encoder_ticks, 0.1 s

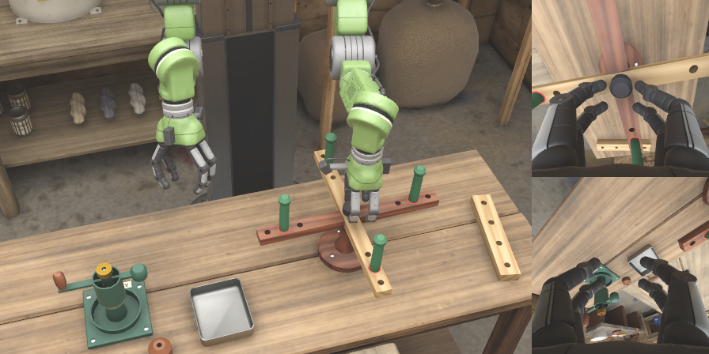R joints 11 -21 31 120 123 144 60, 423 -260 1002, 34 -6 -94, 58 80 16, 55, tips 19 -35 146, 18 36 147, -18 35 146, -18 -35 147. L joints -14 14 26 73 119 149 120, 540 79 950, 0 0 -100, -97 23 0, 39, tips 19 27 147, 18 -28 146, -18 -27 147, -18 28 146. Torso joints 795. Base. Camera 1383 -349 2003, -67 18 -72, 26 97 0
2170,1814,2404,3418,3450,3691,2726,55,19,-35,146,18,36,147,-18,35,146,-18,-35,147,1884,2210,2349,2877,3400,3747,3413,39,19,27,147,18,-28,146,-18,-27,147,-18,28,146,795,0,0,2048

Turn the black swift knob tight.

2170,1814,2404,3418,3450,3690,2726,55,19,-36,146,18,36,147,-18,36,146,-18,-36,147,1884,2214,2319,2912,3378,3771,3597,39,19,27,147,18,-28,146,-18,-26,146,-18,27,147,795,0,0,2048
